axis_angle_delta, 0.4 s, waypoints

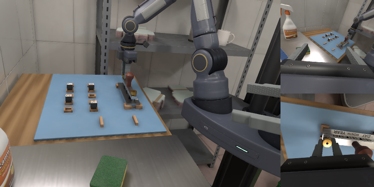R 248 -496 80, 0 0 -100, 21 98 0, 24. L 419 97 262, 22 -96 -18, -96 -25 15, 110. Base. Camera 813 219 416, -62 -66 -42, -76 64 12

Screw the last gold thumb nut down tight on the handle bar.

right position: 0.0 0.0 -0.1; rotation: 0.00 0.00 -1.00 49.9; gripper: 2.0
left position: 0.0 0.0 0.0
base: 0.0 0.0 0.0
